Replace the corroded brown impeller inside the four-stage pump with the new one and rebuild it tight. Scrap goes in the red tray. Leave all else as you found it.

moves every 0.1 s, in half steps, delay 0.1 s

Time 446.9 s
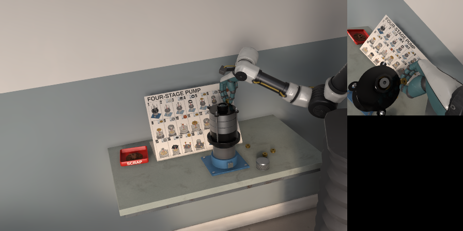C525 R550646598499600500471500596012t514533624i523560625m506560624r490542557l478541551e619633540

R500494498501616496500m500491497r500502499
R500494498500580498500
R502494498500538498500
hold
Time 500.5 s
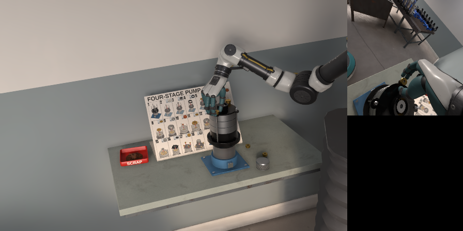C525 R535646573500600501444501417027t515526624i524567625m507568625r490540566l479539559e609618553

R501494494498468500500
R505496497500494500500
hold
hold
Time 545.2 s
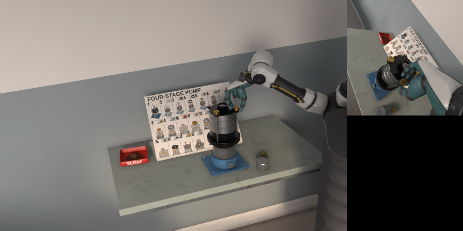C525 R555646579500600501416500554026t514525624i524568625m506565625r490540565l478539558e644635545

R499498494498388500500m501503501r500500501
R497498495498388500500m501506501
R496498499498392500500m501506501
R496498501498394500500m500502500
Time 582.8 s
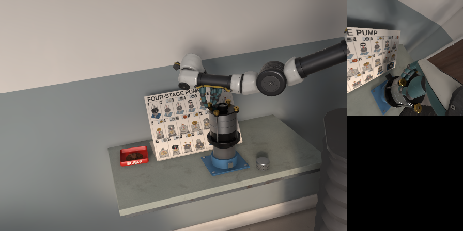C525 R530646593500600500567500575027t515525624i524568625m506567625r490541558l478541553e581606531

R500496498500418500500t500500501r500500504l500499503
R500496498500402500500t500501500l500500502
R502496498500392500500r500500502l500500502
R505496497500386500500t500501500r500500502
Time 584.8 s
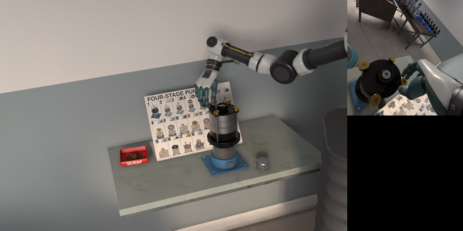C525 R530646594500600500443500418027t515526624i524568625m506568625r490540566l478539560e595597558

R503496494502486500500
hold
hold
hold
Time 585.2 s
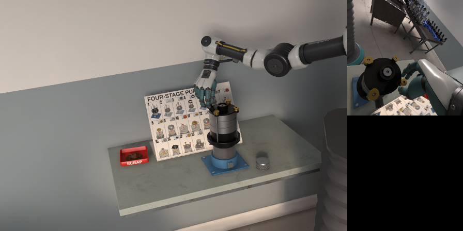C525 R530646593500600500448500414027t515526624i524568625m506568625r490540566l478539560e593594558

R503496496500500500500t500505500i500496500m500496500
R503496496500498500500
Rt500505500i500496500
R503494494500502500500t500504500i500496500m500496500
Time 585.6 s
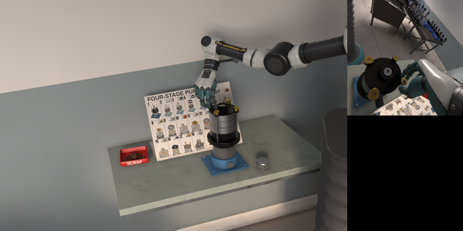C525 R530646594500600500449500414019t515530625i524564625m506564625r490540566l478539560e592593558

R503496494500510500500t499500500i500496500m500496500
R503496496500520500500m500496500
R503496496500536500500t501508498i499498499m500499499r500500499
R503496496500552500500t502518494i498495498m500495497r500500497l501501498
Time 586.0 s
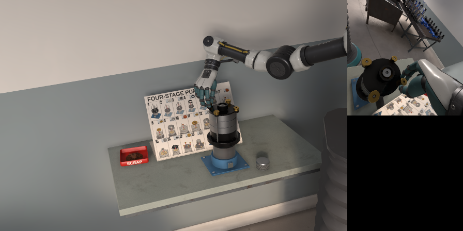C525 R530646594500600500438500421016t515530625i524561625m506562625r490540566l478539560e597600558

R505496497500560500500t503527490i498490496m500491495
R503496496500570500500t503519494i499493498m500492497r500500497l501501497
R501496496500586500500t502515495r500500497
R501496494502602500500l501500498
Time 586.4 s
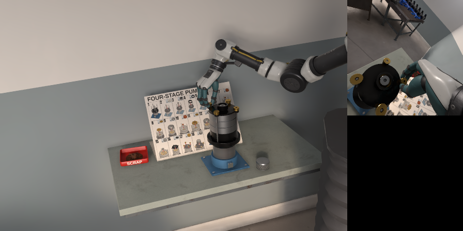C525 R530646594501600500409501459013t515534624i524561625m507563625r490540562l479540557e611614558

R501496494502610502500t502516494i498492497m499491496r500500497l500500498
R501496496500612502500t503519493i498491496m499490495l500500498
R500496498500614500500t504521492i498490496m499489495r500501497l500500498
R500494498500614500500t504522491i498489496m500488495r500501497l500501498
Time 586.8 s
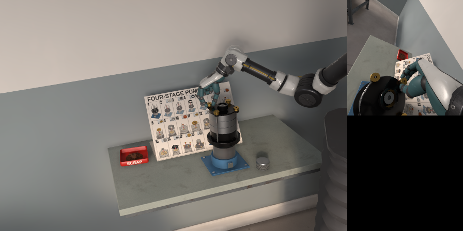C525 R530646593500600500405500531013t515534624i524561624m506562624r490540560l479540554e617626549

R500494498500616500500m500489495l500501498
R500494498502614500500r500501498l500501498
R500494498500614498500
R502494498500614498500
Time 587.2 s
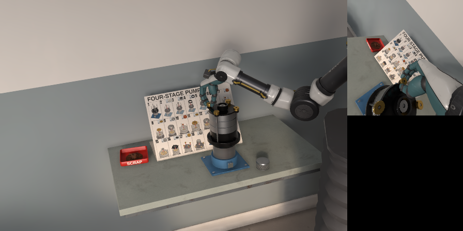C525 R530646593499600499453500588012t515534624i524561625m506562624r490541557l478541552e606629534

R502494500500616498500r499501499l500501499
R502494500502614498500
R502494498502612498500
R504494499502604498500
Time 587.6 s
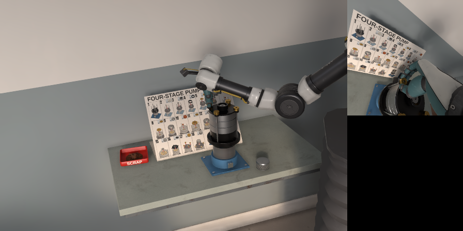C525 R529646593500600500527500596013t515534624i524561625m506562624r490542556l478542551e590618529

R504494499500588500500t502522492i498490497m499490496r500501500
R504494499500572500500t502521492i498491497
R504494499500564500500t502523492i498490497
R507494497500550500500t503523491
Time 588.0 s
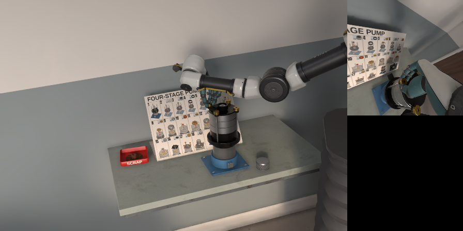C525 R529646593500600500572500569013t515533624i523560625m506561624r490543556l478542551e579602532

R507494497500528500500
hold
hold
hold
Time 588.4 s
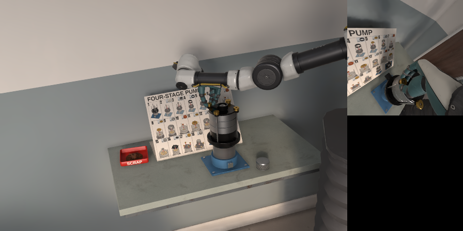C525 R529646593500600501580499559012t515533624i523560625m506561624r490543556l478542551e576596533

Rt501512496i499495498m500495498
Rt499500500i500499500m500501500
R507496497500494502500t500498500i500502500m500502500
R505496497500486502500t500497500i500505500m500505500
R503498496498464500500t500496499i500506500m500506500r500499502l500499501
R501498496500444500500t499496499i500505500m500504500r500500504l501498505
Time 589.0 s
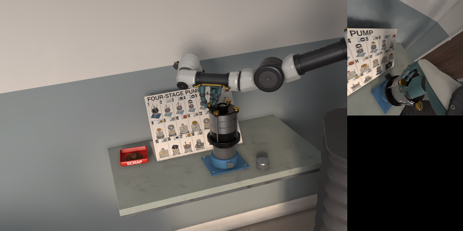C525 R530646593500600500577500564020t516528625i523563625m506564624r490543556l478542551e579601532

R503498496500432500500t499496500m501502501r500499504l500499503
R503498496500420500500t500499500r500498507l501498506
R500496498500402500500
R500498498500390500500t500501500
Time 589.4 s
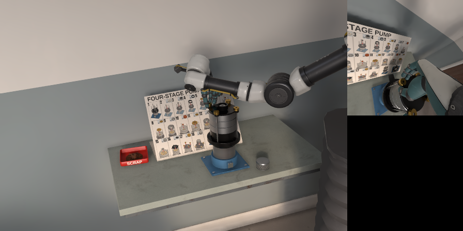C525 R530646593500600500538500593027t515525624i523567625m506567625r490541562l478539556e590618529

R502496498500386500500r500500502l501500502
R502496498500386500500
R503496496500384500500r500500501l500500501
R501496496500384502500
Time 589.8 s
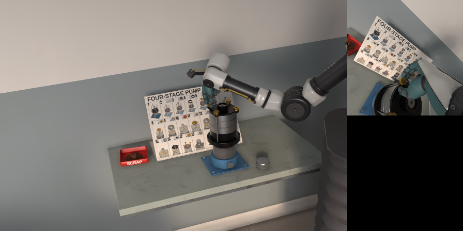C525 R530646593501600500463500593027t515525624i523567625m507567625r490540565l479539559e605628534

R500496498500386502500
R500496498500386500500
R500496498500384500500
R503496496498386500500
